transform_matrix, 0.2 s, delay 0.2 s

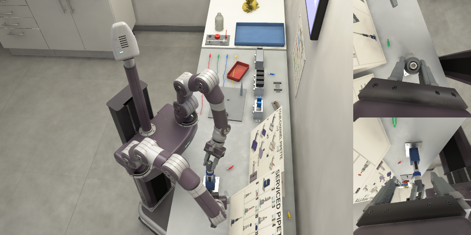R 418 -56 226, -48 58 -66, -77 -64 -1, 94. L 300 63 224, 1 -52 -85, -100 -3 0, 38. Base. Camera 866 -647 1707, -47 44 -76, 76 64 -10
right matrix: 0.429 -0.767 -0.478 0.418 -0.501 -0.642 0.580 -0.056 -0.751 -0.010 -0.660 0.226; gripper: 0.094
left matrix: 0.024 -1.000 0.014 0.300 -0.852 -0.027 -0.523 0.063 0.524 0.001 -0.852 0.224; gripper: 0.038
base: 0.000 0.000 0.000

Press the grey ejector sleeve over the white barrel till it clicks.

right matrix: 0.430 -0.766 -0.477 0.418 -0.502 -0.642 0.579 -0.056 -0.751 -0.009 -0.660 0.226
left matrix: 0.021 -1.000 0.021 0.299 -0.850 -0.029 -0.526 0.062 0.526 -0.007 -0.850 0.212; gripper: 0.029
